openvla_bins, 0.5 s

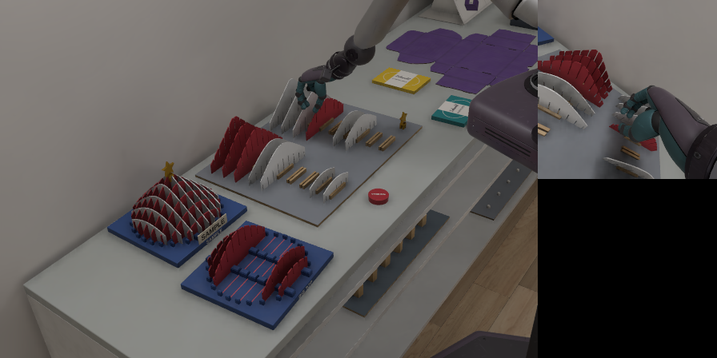R 112 -197 1768, -4 76 64, -80 -41 44, 17, tips 15 31 125, 24 63 125, 6 63 126, -10 41 66, -22 39 60. Base. Camera 997, -7 -82 -57

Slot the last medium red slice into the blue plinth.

156 96 188 130 128 131 46 128 128 128 128 128 128 128 128 128 128 128 128 128 128 128 128 128 128
